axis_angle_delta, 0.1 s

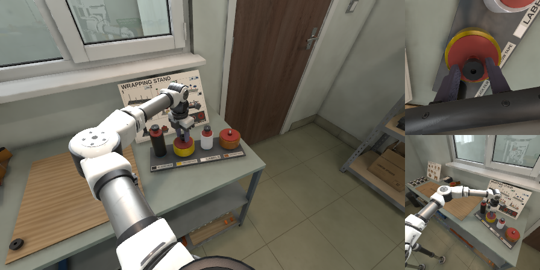R 816 223 107, 2 -1 -100, -49 -87 0, 40. Base. Camera 252 17 659, 72 15 -67, 20 -98 0

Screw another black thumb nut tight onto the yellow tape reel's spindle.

position: 0.0 0.0 0.0; rotation: 0.91 0.27 -0.31 0.2; gripper: 3.7
